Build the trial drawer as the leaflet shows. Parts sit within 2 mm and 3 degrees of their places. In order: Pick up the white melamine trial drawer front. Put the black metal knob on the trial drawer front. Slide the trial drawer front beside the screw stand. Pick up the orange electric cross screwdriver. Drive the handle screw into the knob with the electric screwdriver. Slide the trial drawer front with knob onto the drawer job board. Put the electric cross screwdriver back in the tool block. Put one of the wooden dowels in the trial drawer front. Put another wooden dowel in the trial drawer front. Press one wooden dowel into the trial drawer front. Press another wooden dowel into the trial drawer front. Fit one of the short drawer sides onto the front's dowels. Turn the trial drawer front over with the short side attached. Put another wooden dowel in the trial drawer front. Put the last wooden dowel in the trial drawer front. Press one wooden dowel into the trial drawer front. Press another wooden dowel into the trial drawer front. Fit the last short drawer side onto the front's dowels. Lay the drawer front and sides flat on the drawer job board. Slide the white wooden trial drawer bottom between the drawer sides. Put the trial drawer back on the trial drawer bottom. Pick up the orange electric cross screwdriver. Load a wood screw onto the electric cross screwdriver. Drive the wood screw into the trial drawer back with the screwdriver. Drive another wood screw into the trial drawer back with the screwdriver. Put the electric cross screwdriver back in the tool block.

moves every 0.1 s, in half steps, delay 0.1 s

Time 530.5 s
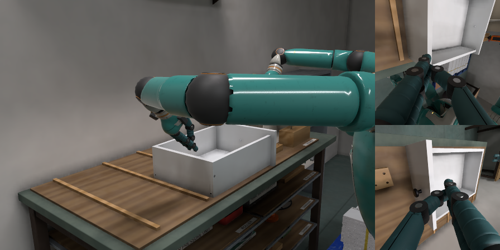C514 R568565584459577452450437441000t500517641i512520657m488521658e660527577 L500573497546570555546429553000t500483641i512481657m488481657e509528397

L498502502t500481483 B559501497
B561501497
B560501497
B555501498
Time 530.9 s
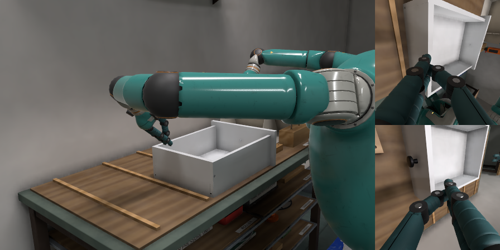C514 R549565601458577452450437441000t500517641i512520657m488521658e642527592 L479573515547570554546429553000t500484641i512481657m488481657e489528414

Lt500480481 B548500498
Rt500518484 Lt500483484 B538500498
Rt500517485 Lt500482483 B525501499
Rt500517485 Lt500480481 B512501500
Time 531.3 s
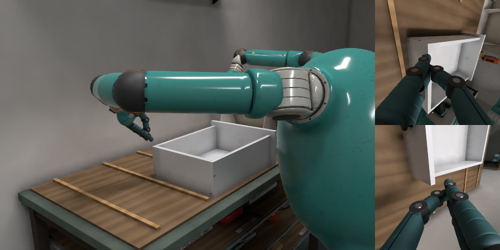C514 R534566615458577452449436442000t500517641i512520657m488521658e626527606 L464574529547570554546429552000t500483641i512481657m488481657e472528429

Lt500483484
Rt500516485
Lt500482484
hold
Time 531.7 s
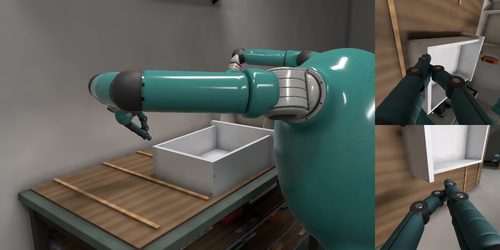C514 R534565615458577452449436442000t500517641i512520657m488521658e623527608 L464573529547570554546428552000t500483641i512481657m488481657e470528431

Lt500482485
Lt500480482
Rt500518484 Lt500481483
Rt500517485 Lt500482484
